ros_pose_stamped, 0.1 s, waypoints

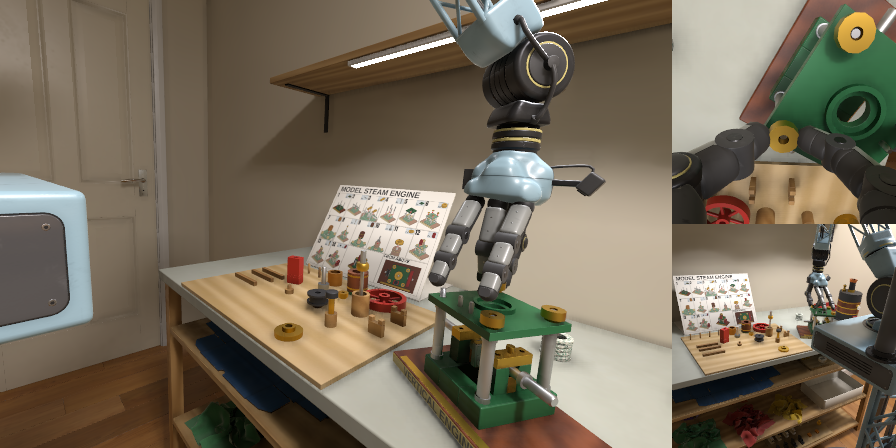R 631 -216 964, -3 1 -100, -100 4 3, 19, tips 0 -23 176, 30 122 159, 0 20 178, -30 122 159. Camera 132 -349 1096, 73 66 -15, 68 -74 5
pose: {position: {x: 0.6309, y: -0.2162, z: 0.9640}, orientation: {x: 0.693, y: -0.721, z: -0.013, w: 0.010}}
gripper: {position: 0.0193}
thumb: {thumb_x: 0.0000, thumb_y: -0.0226, thumb_z: 0.1757}
index: {index_x: 0.0303, index_y: 0.1224, index_z: 0.1588}
middle: {middle_x: 0.0000, middle_y: 0.0200, middle_z: 0.1781}
ring: {ring_x: -0.0303, ring_y: 0.1222, ring_z: 0.1589}

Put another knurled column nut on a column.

pose: {position: {x: 0.6302, y: -0.2167, z: 0.9637}, orientation: {x: 0.503, y: -0.864, z: -0.016, w: 0.008}}
gripper: {position: 0.0055}
thumb: {thumb_x: 0.0000, thumb_y: -0.0166, thumb_z: 0.1737}
index: {index_x: 0.0303, index_y: 0.1226, index_z: 0.1586}
middle: {middle_x: 0.0000, middle_y: 0.0132, middle_z: 0.1760}
ring: {ring_x: -0.0303, ring_y: 0.1225, ring_z: 0.1587}
